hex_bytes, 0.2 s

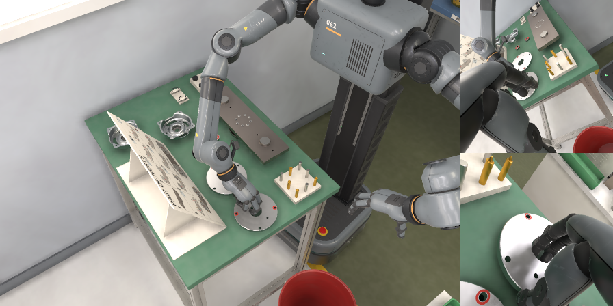R 23 1107 675, -1 100 0, 77 1 -64, 49, tips 17 13 124, 26 78 125, 6 78 124, -13 40 65. L 353 882 488, 0 100 0, 68 0 -73, 96, tips 17 13 122, 29 -106 123, 6 -107 125, -18 -107 121. Base. Camera 1124, -2 78 62, 100 3 0

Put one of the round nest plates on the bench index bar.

8107F4761800800800A818068337EC7FF7CB7F08007CF7F17FF8017EA800800800800800800000800800800800800800800800800800800800800800800
